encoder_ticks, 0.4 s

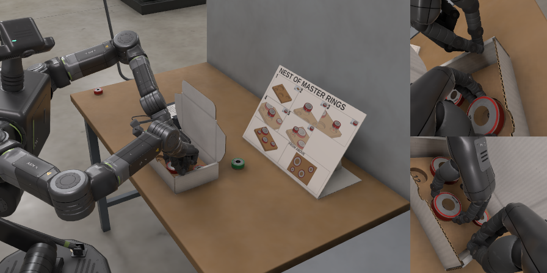R joints 102 40 -87 93 97 -58 -10, 563 -95 78, 1 0 -100, 49 87 0, 0, tips 15 47 122, 23 50 125, 6 47 123, -10 43 56, -22 42 51. L joints 115 25 -112 101 74 -43 45, 541 -2 32, 1 0 -100, -75 66 -1, 48, tips 16 -11 125, 25 -73 125, 6 -73 125, -10 -42 57, -22 -41 51. Torso joints 171. Base. Camera 644 -1315 981, 0 84 -54, 100 0 0
3209,2507,1064,3104,3152,1391,1935,0,15,47,122,23,50,125,6,47,123,-10,43,56,-22,42,51,3361,2337,776,3195,2889,1563,2557,48,16,-11,125,25,-73,125,6,-73,125,-10,-42,57,-22,-41,51,171,0,0,2048

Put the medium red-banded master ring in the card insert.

3206,2506,1062,3103,3152,1393,1934,0,19,73,107,19,34,117,5,35,115,-11,43,56,-21,42,52,3361,2340,775,3188,2894,1564,2545,33,16,-44,117,22,-57,121,6,-57,120,-10,-42,56,-22,-42,51,171,0,0,2048
